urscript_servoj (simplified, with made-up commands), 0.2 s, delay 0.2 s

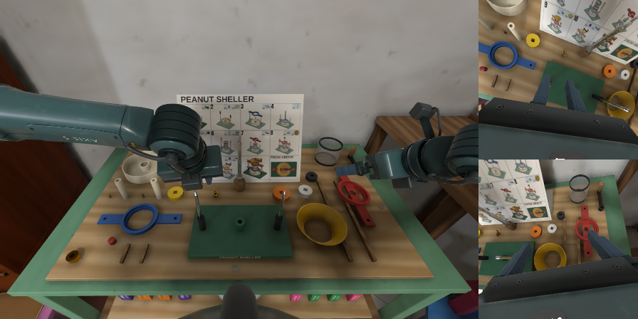R joints 94 81 -94 132 -121 58 49, 460 -285 235, 67 13 -73, 19 -98 0, 110. L joints 103 33 -102 122 -110 82 99, 443 90 213, 45 3 -89, 13 -99 3, 30. Torso joints 372. Base. Head 0 40. Camera 114 0 550, 77 0 -64, 0 -100 0
right: servoj([1.6320, 1.4167, -1.6344, 2.3054, -2.1046, 1.0167, 0.8609])
right: rq_move(0)
left: servoj([1.8053, 0.5698, -1.7775, 2.1207, -1.9121, 1.4237, 1.7313])
left: rq_move(185)
set_torso([0.372])
set_base([0.000, 0.000, 0.0000])
set_head([0.0008, 0.6984])

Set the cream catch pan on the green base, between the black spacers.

right: servoj([1.6322, 1.4162, -1.6343, 2.3055, -2.1045, 1.0179, 0.8614])
left: servoj([1.7394, 0.7028, -1.8231, 1.9517, -1.9541, 1.3411, 1.5618])
set_head([0.0023, 0.6994])
